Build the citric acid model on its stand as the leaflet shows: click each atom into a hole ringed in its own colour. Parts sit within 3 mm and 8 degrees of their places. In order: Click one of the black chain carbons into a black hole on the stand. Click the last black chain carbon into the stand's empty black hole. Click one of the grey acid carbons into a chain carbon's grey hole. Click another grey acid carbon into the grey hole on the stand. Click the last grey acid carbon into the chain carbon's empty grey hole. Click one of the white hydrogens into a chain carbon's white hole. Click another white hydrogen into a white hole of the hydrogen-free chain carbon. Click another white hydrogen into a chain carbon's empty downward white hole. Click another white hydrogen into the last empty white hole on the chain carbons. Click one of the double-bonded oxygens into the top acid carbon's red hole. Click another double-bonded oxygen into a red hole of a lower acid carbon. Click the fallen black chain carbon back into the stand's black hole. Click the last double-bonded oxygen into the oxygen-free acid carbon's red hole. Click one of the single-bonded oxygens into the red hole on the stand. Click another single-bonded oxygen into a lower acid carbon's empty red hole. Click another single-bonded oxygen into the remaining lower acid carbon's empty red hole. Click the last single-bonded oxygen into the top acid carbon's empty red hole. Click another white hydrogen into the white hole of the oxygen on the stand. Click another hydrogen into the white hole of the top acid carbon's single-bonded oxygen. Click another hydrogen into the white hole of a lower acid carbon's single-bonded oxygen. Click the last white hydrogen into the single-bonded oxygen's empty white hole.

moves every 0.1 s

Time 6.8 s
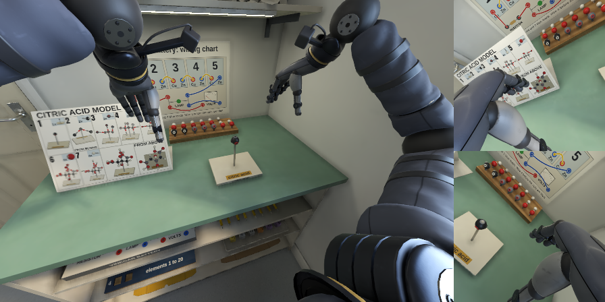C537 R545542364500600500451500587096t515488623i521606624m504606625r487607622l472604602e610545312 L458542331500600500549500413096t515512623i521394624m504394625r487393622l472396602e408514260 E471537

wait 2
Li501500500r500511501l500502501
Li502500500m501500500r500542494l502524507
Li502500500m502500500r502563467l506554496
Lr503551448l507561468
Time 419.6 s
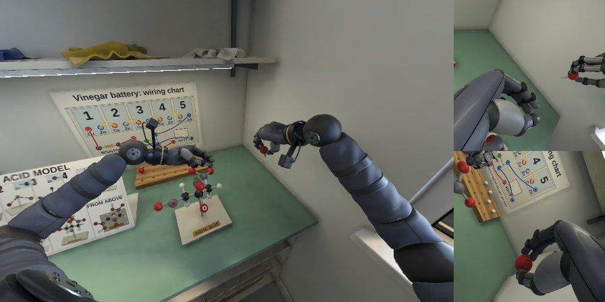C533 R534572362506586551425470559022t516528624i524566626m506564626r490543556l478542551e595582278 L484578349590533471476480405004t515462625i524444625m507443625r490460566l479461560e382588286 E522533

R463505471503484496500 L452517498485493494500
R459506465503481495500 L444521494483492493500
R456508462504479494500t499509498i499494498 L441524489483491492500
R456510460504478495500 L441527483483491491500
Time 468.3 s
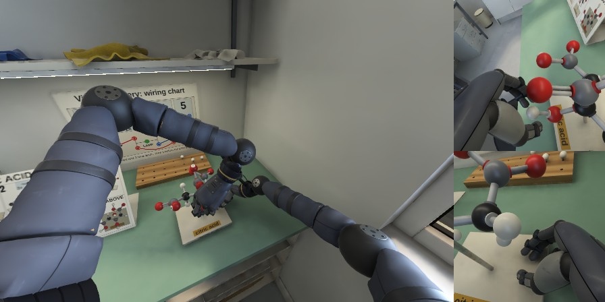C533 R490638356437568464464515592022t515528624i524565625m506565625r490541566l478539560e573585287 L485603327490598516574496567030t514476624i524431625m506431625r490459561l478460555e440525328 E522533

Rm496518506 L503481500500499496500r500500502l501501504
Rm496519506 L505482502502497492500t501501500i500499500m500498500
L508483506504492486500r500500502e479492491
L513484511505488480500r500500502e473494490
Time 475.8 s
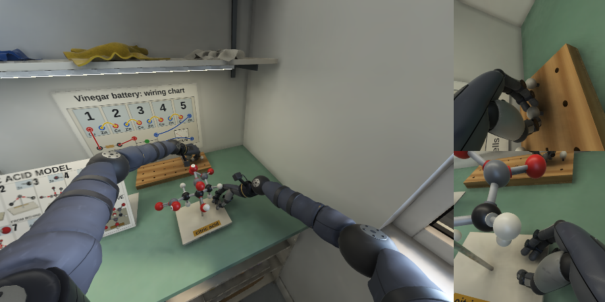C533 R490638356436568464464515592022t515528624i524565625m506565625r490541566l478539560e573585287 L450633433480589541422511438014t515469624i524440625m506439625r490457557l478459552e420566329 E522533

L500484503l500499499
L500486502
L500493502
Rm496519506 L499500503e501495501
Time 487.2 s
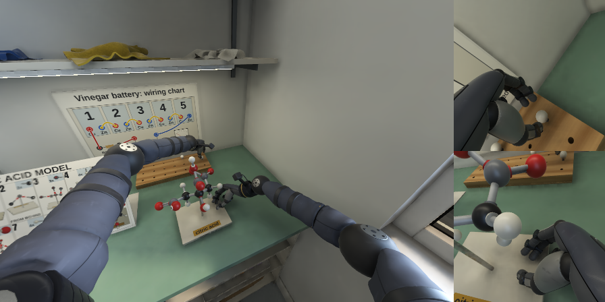C533 R490638356437568464464515592022t515528624i524565625m506565625r490541566l478539560e573585287 L462628438497596526489526404032t515477625i524430626m506429625r490460566l479460559e431563333 E522533

L499518505
L500516504
L499510504
hold
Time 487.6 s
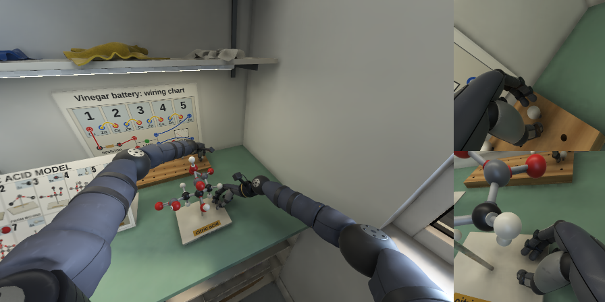C533 R490638356437568464464515592022t515528624i524565625m506565625r490541566l478539560e573585287 L462634439498597526489526404032t515477625i524430626m506429625r490460566l479460559e434567333 E522533

L500503503
Lt500494500i500505500m500505500
Lt500493500i500506500
Lt500493500i500506500m500505500
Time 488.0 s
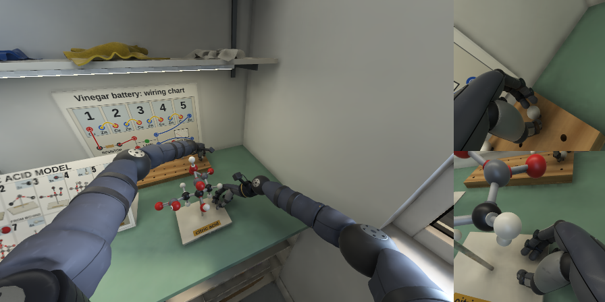C533 R490638356437568464464515592022t515528624i524565625m506565625r490541566l478539560e573585287 L462634439498597526489526404022t515472625i524434626m506434626r490460566l479460559e434567333 E522533

Lt500494500i500506500m500506500
Lt500494500i500506500m500505500
Lt500494500i500506500m500506500
Lt501497499i499502499m500501499
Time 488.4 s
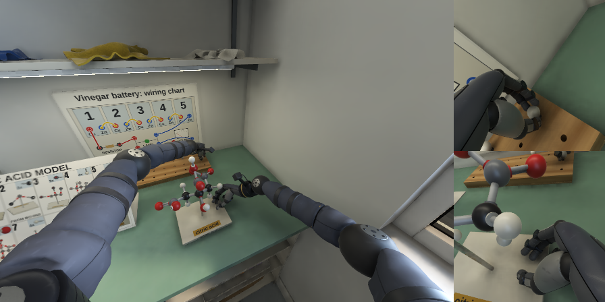C533 R490638356437568464464515592022t515528624i524565625m506565625r490541566l478539560e573585287 L462634439498596526489526404015t514469626i525439626m506438626r490460566l479460559e434567333 E522533

Lt501492497i499503498m500503498r500500498l500500499
Lt502489496i499504498m500504498r500500497l500500497
hold
Lt501490497r500500497l501500497
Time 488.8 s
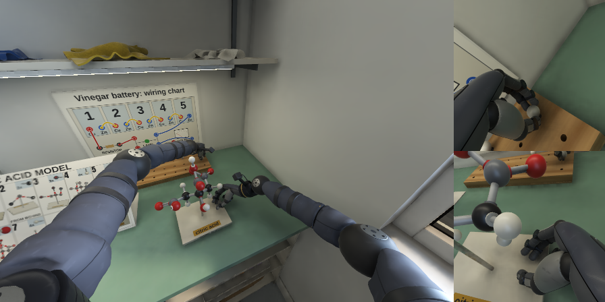C533 R490638356437568464464515592022t515528624i524565625m506565625r490541566l478539560e573585287 L462634439498597526489526404014t515467624i525438625m506438626r490460563l479460557e434567333 E522533

Li499506499r500500497
Lr500500497l501499498
L500501503m500505498r500500497l500500498
L500495503e500491501
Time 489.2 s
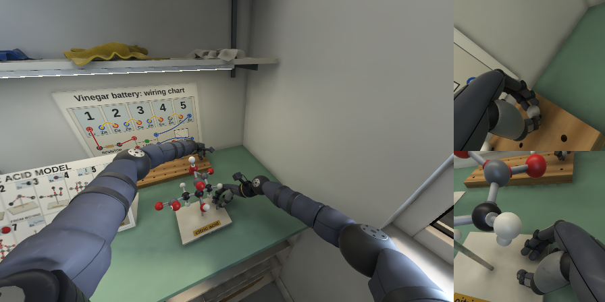C533 R490638356437568464464515592022t515528624i524565625m506565625r490541566l478539560e573585287 L462634439498597526489526404014t515467624i525439626m507438626r490460560l479460554e434567333 E522533

L500488503r500499497l500500498e497487500
L500485502
L499486502
Rm497517506 L499492503r499499498l500499499
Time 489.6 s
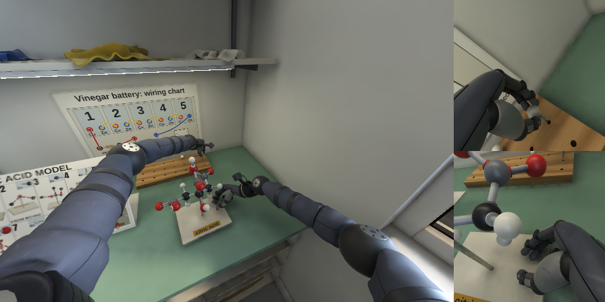C533 R490638356437568464464515592022t515528624i524565625m506565625r490541566l478539560e573585287 L462627439498596526489526404014t515467624i525439626m507438626r490459558l479460552e432562333 E522533

L500499503
hold
Lt501491498r500498499l500499499
L499502502499501500500
L499496501499505498500
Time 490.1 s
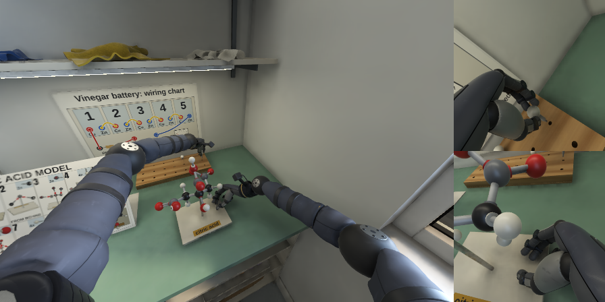C533 R490638356437568464464515592022t515528624i524565625m506565625r490541566l478539560e573585287 L462626439498597526488525404014t515468625i525439626m507438625r490457556l478458551e432561333 E522533

L500490499500511495500
L500487495503516492500
L501486491505519490500
L500485487509520491500
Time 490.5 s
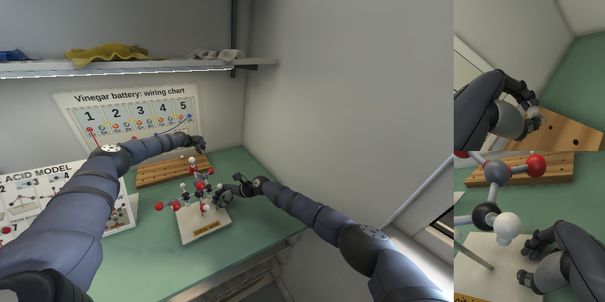C533 R490638356437568464464515592022t515528624i524565625m506565625r490541566l478539560e573585287 L463620436513595528471531409014t515468625i525439626m507438625r490457556l478458551e421563330 E522533

L501485482513520492500
L501485477516520493500
L500485473518518495500
L499485470519516497500
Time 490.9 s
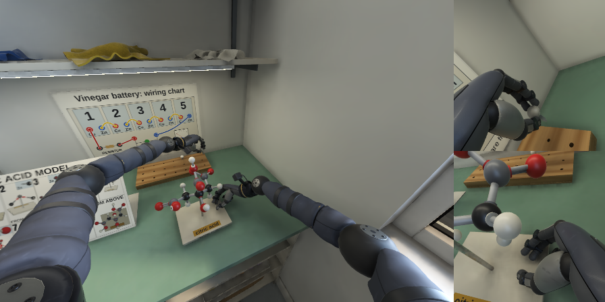C533 R490638356437568464464515592022t515528624i524565625m506565625r490541566l478539560e573585287 L465612426532585543451553431014t515468625i525439626m507438625r490457556l478458551e404573319 E522533

L499485465520515499500
L499486462522514502500
L498487460522513504500
L496489457521512506500
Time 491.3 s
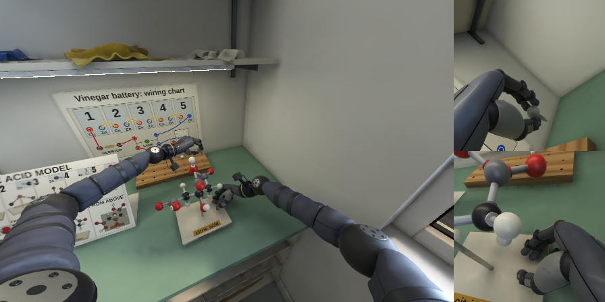C533 R490638356437568464464515592022t515528624i524565625m506565625r490541566l478539560e573585287 L464604410540569560438569462014t515468625i525439626m507438625r490457556l478458551e392584304 E522533

L493490456521512507500
L490490454520512508500e480513461
L489491453519513509500e480507460
L488491451518514510500e485513459
